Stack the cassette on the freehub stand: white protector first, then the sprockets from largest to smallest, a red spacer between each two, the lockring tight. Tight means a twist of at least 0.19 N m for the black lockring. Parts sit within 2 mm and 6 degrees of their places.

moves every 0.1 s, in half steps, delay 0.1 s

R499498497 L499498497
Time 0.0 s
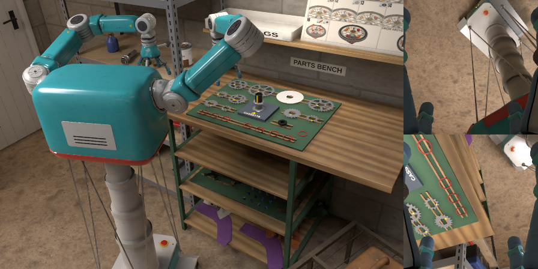C534 R509666602500600499403500523126t500427623i572500623m500572623r428500623e526603533 L436671634500600500597500476126t500573623i573500623m500427623r427500623e364622647

Lt500503499i503500499m500497499r497500499
Lt500512494i512500494m500488494r488500494
L500496500t500523485i523500485m500477485r477500485
Lt500527479i527500479m500473479r473500479
Lt500520482i522500481m500478481r478500481
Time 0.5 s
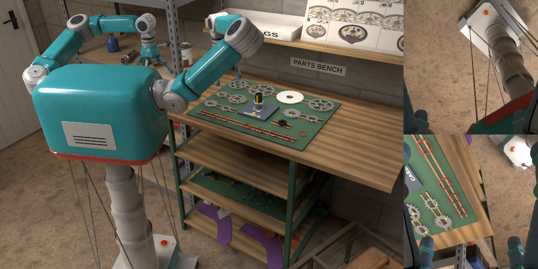C534 R509666602500600499403500523126t500427623i572500623m500572623r428500623e526603532 L436671634500600500597500476126t500589614i588500615m500412615r412500615e364622647

hold
Lt500504495
hold
hold
B500500498
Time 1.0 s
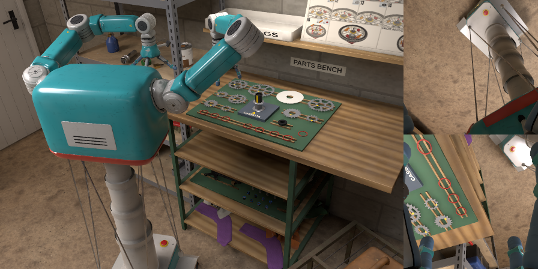C534 R509666602500600499403500523126t500427623i572500623m500572623r428500623e526603532 L436671634500600500597500476126t500604600i604500600m500396601r396500601e364622647

B500500494
B500500488
L499498497 B499500481
B499499474
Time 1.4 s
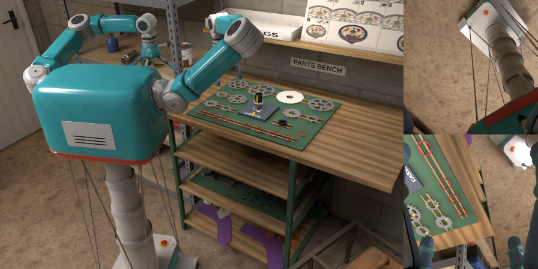C534 R509666601500600499403500525126t500427623i572500623m500572623r428500623e526603531 L437671634500600500597500475126t500605599i604500600m500396600r396500600e365622648

R500496496 B499498469
L501498498 B499497464
B498497459
B498496453
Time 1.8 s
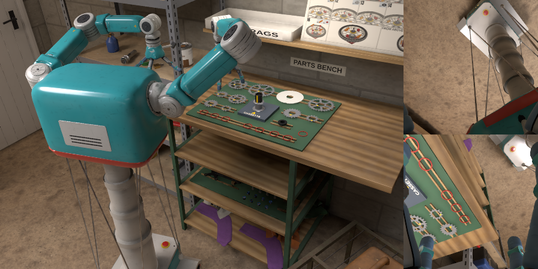C534 R512666590500600499406500533126t500427623i572500623m500572623r428500623e523603520 L442671629500600500594500467126t500605599i604500600m500396600r396500600e372622650

R499498497 B498494449
R501498498 B498493444
L502498501 B498492439
R501498498 B498490434
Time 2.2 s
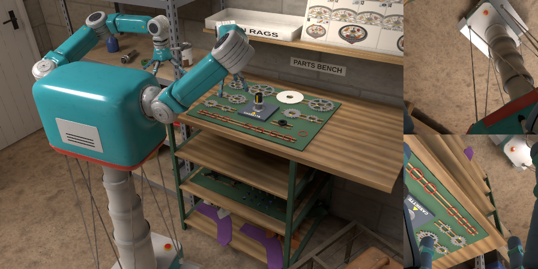C534 R514666574499600499411500546126t500427623i572500623m500572623r428500623e515604502 L451671622501600500588500453126t500605599i604500600m500396600r396500600e385622652

L501498498 B497488432
B496486430
B495484426
B496482420
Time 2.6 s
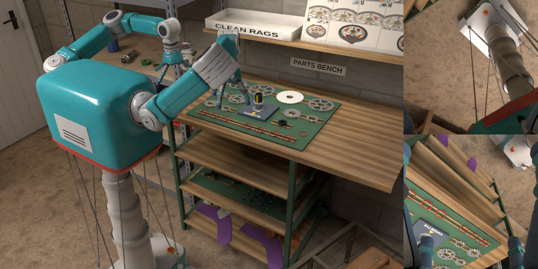C534 R515666551499600499422500563126t500427623i572500623m500572623r428500623e501604480 L462671611500600500578500437126t500605599i604500600m500396600r396500600e403622653

B496480416
R501498498 B497478416
B497476414
B499474411
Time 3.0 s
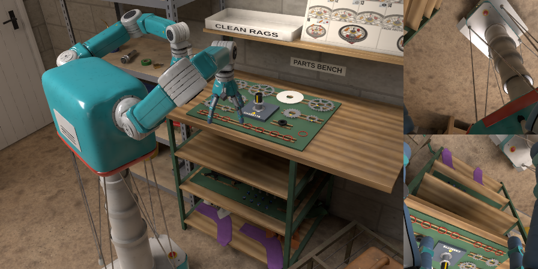C534 R509666524499600500438500579126t500427623i572500623m500572623r428500623e479604459 L471671595500600500561500421126t500605599i604500600m500396600r396500600e423622650

B500471411
L501498498 B501469409
L501498498 B502467414
B503464422
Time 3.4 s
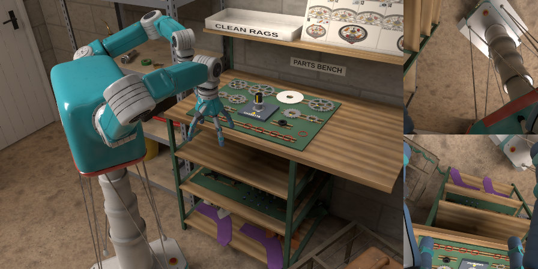C534 R494666496499600500462500592126t500427623i572500623m500572623r428500623e449604441 L477671574500600500538500407126t500605599i604500600m500396600r396500600e446622640

B502462428
B502460434
B502458432
B502456431
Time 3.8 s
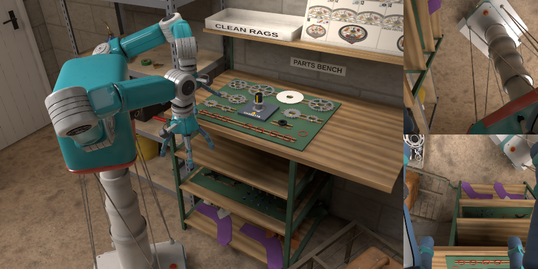C534 R476666475499600500486500599126t500427623i572500623m500572623r428500623e418604433 L480671555500600500513500401126t500605599i604500600m500396600r396500600e466622626

B501454441
R502498501 B500452446
B500450444
B500448445
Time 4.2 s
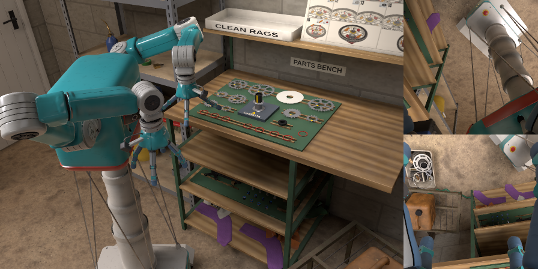C534 R457666460499600500509500600126t500427623i572500623m500572623r428500623e391604432 L478671537500600500490500400126t500605599i604500600m500396600r396500600e481622609

B500446455
B499444461
B498443466
R500498500 B498441470
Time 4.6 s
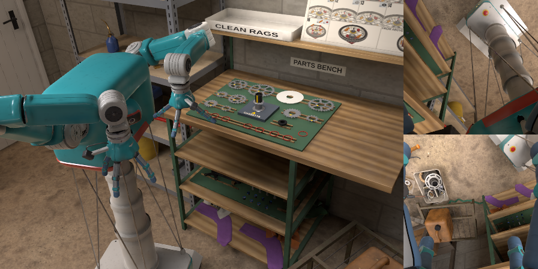C534 R438666450499600500529500596126t500427623i572500623m500572623r428500623e367604437 L474671521500600500470500404126t500605599i604500600m500396600r396500600e491622592

B497440469
B498438475
B497437481
B497436487
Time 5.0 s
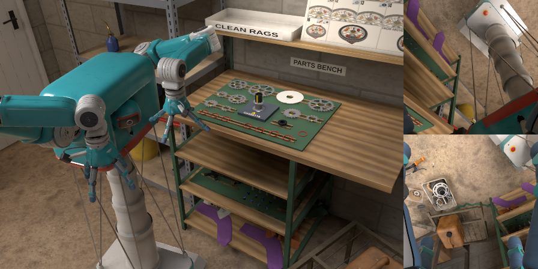C534 R425666447499600501541500591126t500427623i572500623m500572623r428500623e354604442 L470671513500600500459500409126t500605599i604500600m500396600r396500600e496622581

B497435491
R499496502 B496434491
B497433503
L504498502
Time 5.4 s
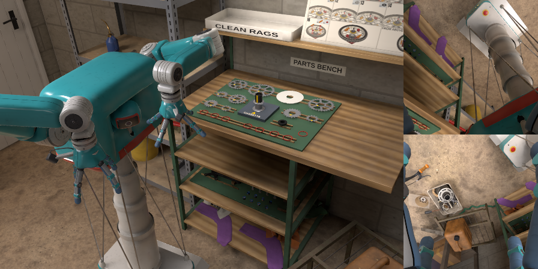C534 R419666445499600501546500589126t500427623i572500623m500572623r428500623e348604445 L468671509500600500453500412126t500605599i604500600m500396600r396500600e498622575

hold
hold
hold
R497498501
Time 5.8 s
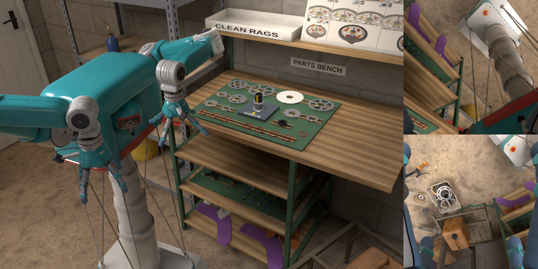C534 R423666446499600501544500590126t500427623i572500623m500572623r428500623e351604443 L470671510500600500456500410126t500605599i604500600m500396600r396500600e498622577

hold
hold
hold
hold
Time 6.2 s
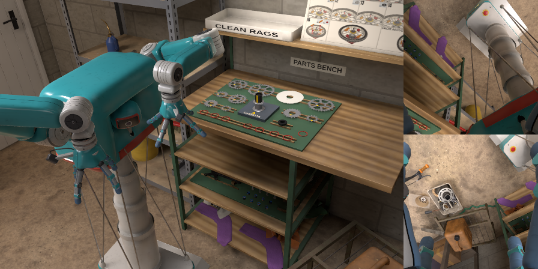C534 R419666445499600501547500588126t500427623i572500623m500572623r428500623e348604445 L468671508500600500453500412126t500605599i604500600m500396600r396500600e499622574

hold
B501500496
B506501485
B512501487
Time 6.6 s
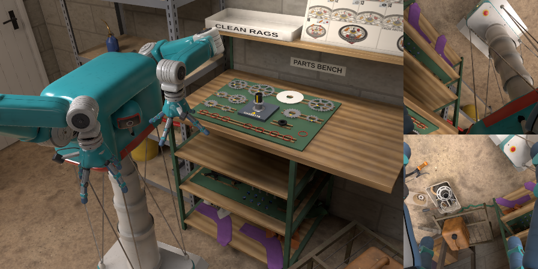C534 R423666446499600500543500590126t500427623i572500623m500572623r428500623e352604443 L470670510500600499456500410126t500605599i604500600m500396600r396500600e499622577

B518500493
B529500515
B538501520
B546501522
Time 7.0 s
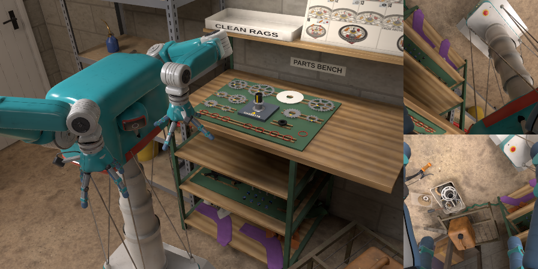C534 R426666441500600500547500588126t500427623i572500623m500572623r428500623e356604441 L476670503501600499452500412126t500605599i604500600m500396600r396500600e508622569

B554502522
B560502523
B565503521
B568504518
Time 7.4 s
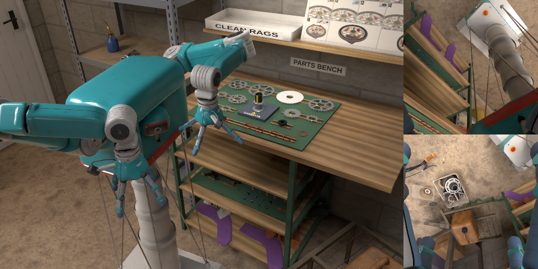C534 R452666430499600501544500590126t500427623i572500623m500572623r428500623e380604428 L499671495500600500455500410126t500605599i604500600m500396600r396500600e528622562

B569505516
B569505511
B566505506
B562505502
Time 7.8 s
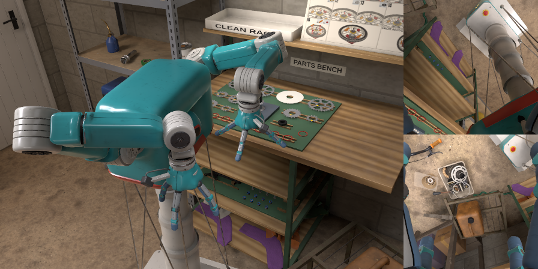C534 R486666419499600501539500592126t500427623i572500623m500572623r428500623e414604413 L529671486500600500461500408126t500605599i604500600m500396600r396500600e553622554

B558505499
B552505497
B544505494
B535505489
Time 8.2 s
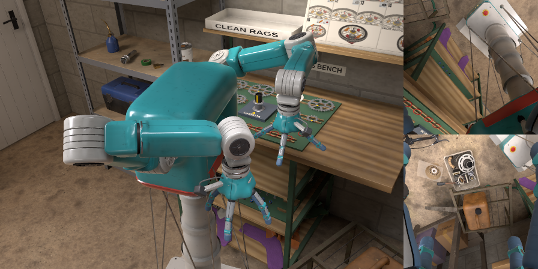C534 R514666410499600501535500594126t500427623i572500623m500572623r428500623e442604401 L555671479500600500465500406126t500605599i604500600m500396600r396500600e576622548

B526505485
B517505483
hold
hold
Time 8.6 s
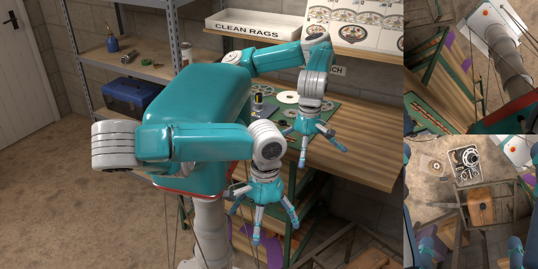C534 R525666406499600501534500594126t500427623i572500623m500572623r428500623e454604397 L566671475500600500465500406126t500605599i604500600m500396600r396500600e586622545

hold
hold
hold
hold
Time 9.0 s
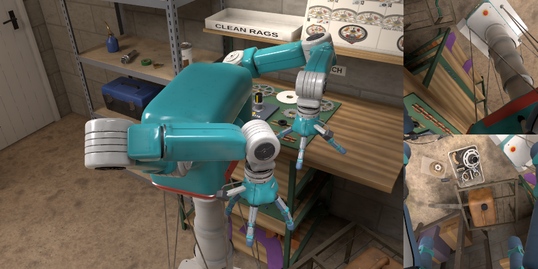C534 R523666406499600500536500593126t500427623i572500623m500572623r428500623e452604398 L564671474500600499463500407126t500605599i604500600m500396600r396500600e587622543

hold
hold
hold
hold
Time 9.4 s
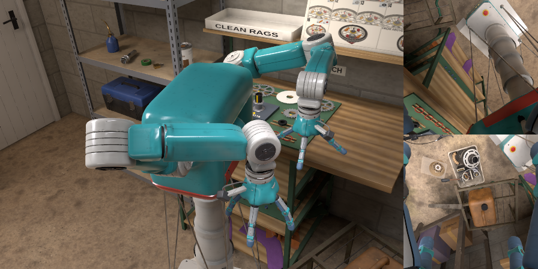C534 R523666406499600500536500593126t500427623i572500623m500572623r428500623e452604398 L564671474500600500463500407126t500605599i604500600m500396600r396500600e587622543

B500500501
B500500508
B500500521
B499500539
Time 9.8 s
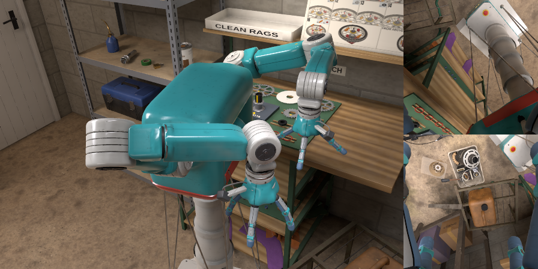C534 R523666406499600500536500593126t500427623i572500623m500572623r428500623e452604398 L565671474500600500463500407126t500605599i604500600m500396600r396500600e587622543

R502498501 L501498503 B498501553
B497502564
R504498502 B497503571
B497505575
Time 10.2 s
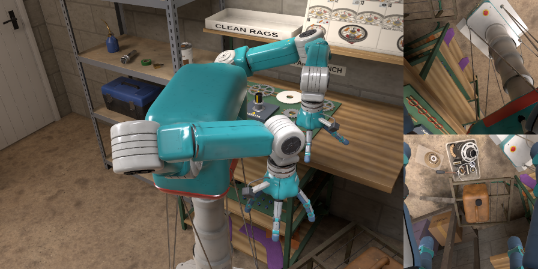C534 R537666410499600500523500597126t500427623i572500623m500572623r428500623e468603393 L569671484500600500476500403126t500605599i604500600m500396600r396500600e583622555

B498507575
B498509572
B498511566
B499512557
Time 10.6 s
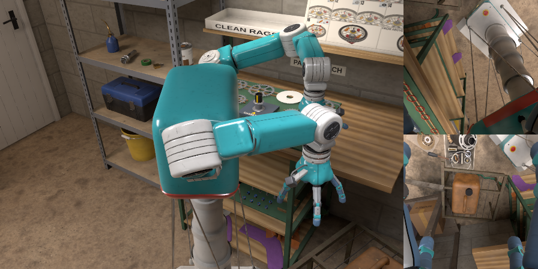C534 R558666421499600500503500600126t500427623i572500623m500572623r428500623e493603390 L574671499500600500496500400126t500605599i604500600m500396600r396500600e572622572

B500514544
R500498500 B501515527
hold
R495498496 L497498496
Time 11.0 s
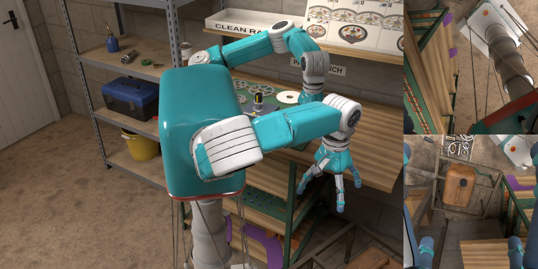C534 R569666430499600500490500600126t500427623i572500623m500572623r428500623e509603390 L576671509500600500509500400126t500605599i604500600m500396600r396500600e565622581

R494496499 L495496497
hold
R499498502
hold
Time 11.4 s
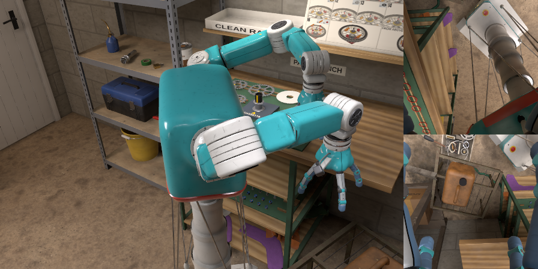C534 R570666430499600500490500599126t500427623i572500623m500572623r428500623e510603390 L576671509501600500509500400126t500605599i604500600m500396600r396500600e565622581

hold
hold
hold
hold
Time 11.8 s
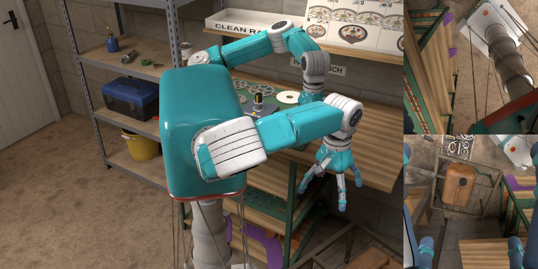C534 R570666430499600500490500600126t500427623i572500623m500572623r428500623e510604390 L576671509500600500509500400126t500605599i604500600m500396600r396500600e565622581

B500500500
R498506499e497502505 L498506499e502510501
R497518501e496508509 L497518501e502524501
R499530502e497520512 L499530502e504538502
